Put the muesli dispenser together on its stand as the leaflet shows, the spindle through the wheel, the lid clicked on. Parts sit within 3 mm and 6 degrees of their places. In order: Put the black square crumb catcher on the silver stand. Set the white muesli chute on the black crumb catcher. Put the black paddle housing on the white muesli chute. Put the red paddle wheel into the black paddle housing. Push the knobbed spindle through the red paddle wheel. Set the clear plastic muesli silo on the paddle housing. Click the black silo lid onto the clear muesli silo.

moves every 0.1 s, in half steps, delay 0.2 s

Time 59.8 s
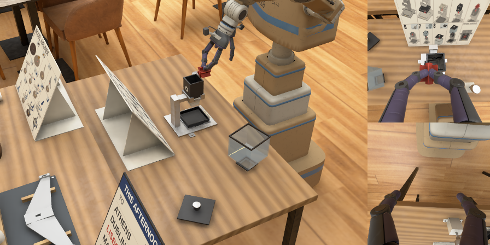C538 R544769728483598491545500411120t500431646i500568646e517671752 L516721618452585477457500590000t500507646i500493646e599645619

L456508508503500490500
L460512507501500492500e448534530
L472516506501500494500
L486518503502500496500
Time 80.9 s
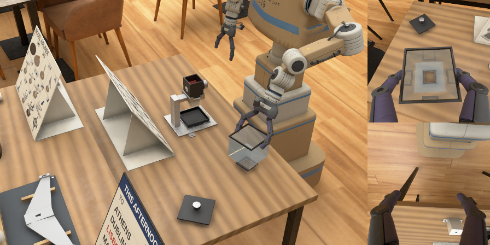C538 R544769728483598491545500411120t500431646i500568646e517671753 L554755551455579459433500574101t500561647i500444647e637679591

Lt500467498i500546493
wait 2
Lt500470499i500547493
hold
L500486506
L497468510
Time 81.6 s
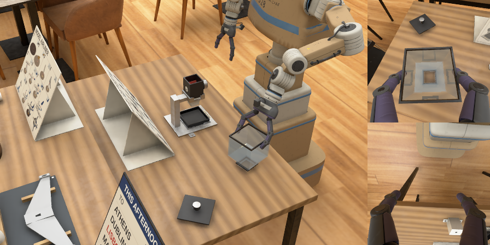C538 R544769728483598491545500411120t500431646i500568646e517671753 L554755551455579459433500574097t500558646i500444647e637679591

L486444525498504500500
L474428548500506500500
L467422563500508500500e477458508
L463420567500508500500
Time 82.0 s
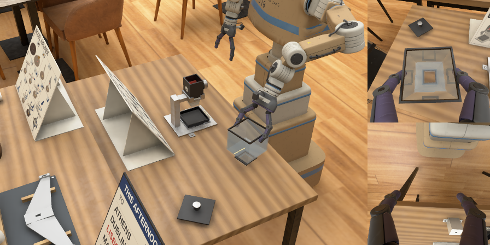C538 R544769728483598491545500411120t500431646i500568646e517671753 L552746556454579460435500576097t500558646i500444647e637675591

L463422567500508500500
L461422567502508500500
L461422567502510500500
L462422571500510498500
